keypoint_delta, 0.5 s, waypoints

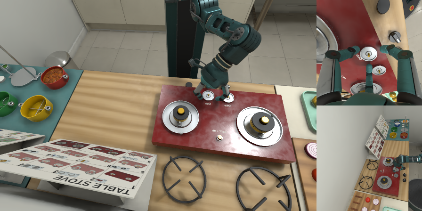R 157 571 373, 1 100 0, 92 -1 39, 59, tips 0 -36 152, 33 19 152, -34 20 152. Base. Camera 654, -7 87 49, 100 8 0

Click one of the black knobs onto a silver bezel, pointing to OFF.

R541474535546500490450501510t500515500i485491500m515491500 B500500501
